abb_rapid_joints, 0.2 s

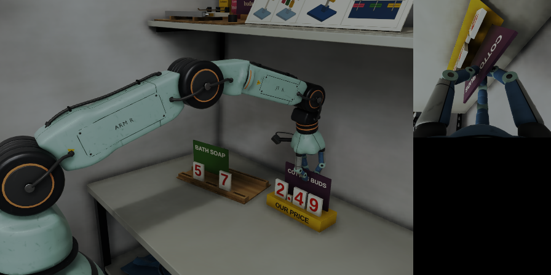R joints 25 60 44 4 61 -9, 664 -310 977, 19 -6 -98, 93 -30 20, 5, tips 0 -14 147, 8 6 147, -7 5 148. Torso joints 315. Base. Camera -326 -605 1451, 78 52 -34, 55 -83 0
MoveAbsJ [25.5,59.6,44.1,4.0,60.9,-8.8], vmax, fine, tool0;
g_MoveTo 5.4;
Set_thumb [0.0,-14.0,147.0];
Set_index [7.7,5.5,146.7];
Set_middle [-6.8,5.4,147.5];
Set_torso [314.8];
Set_base [0.0,0.0,0.0];

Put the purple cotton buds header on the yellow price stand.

MoveAbsJ [25.5,58.9,43.8,4.0,61.8,-8.8], vmax, fine, tool0;
g_MoveTo 29.3;
Set_thumb [0.0,-30.0,146.0];
Set_index [21.7,12.5,146.7];
Set_middle [-22.8,13.4,146.5];
Set_base [-0.2,0.0,0.0];
